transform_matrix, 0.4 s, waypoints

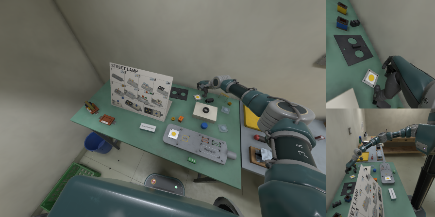R 731 -146 910, 1 0 -100, 89 46 1, 35, tips 15 13 111, 15 82 112, 6 44 74, -10 40 66, -21 39 59. Base. Camera 126 11 1510, 56 12 -82, 20 -98 0
matrix: -0.457 0.889 0.012 0.731 0.889 0.457 0.004 -0.146 -0.001 0.013 -1.000 0.910; gripper: 0.035; thumb: 0.015 0.013 0.111; index: 0.015 0.082 0.112; middle: 0.006 0.044 0.074; ring: -0.010 0.040 0.066; little: -0.021 0.039 0.059
base: 0.000 0.000 0.000

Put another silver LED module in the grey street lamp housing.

matrix: -0.461 0.887 0.019 0.737 0.887 0.461 0.002 -0.150 -0.007 0.018 -1.000 0.900; thumb: 0.015 0.012 0.111; little: -0.021 0.039 0.060
base: 0.000 0.000 -0.001
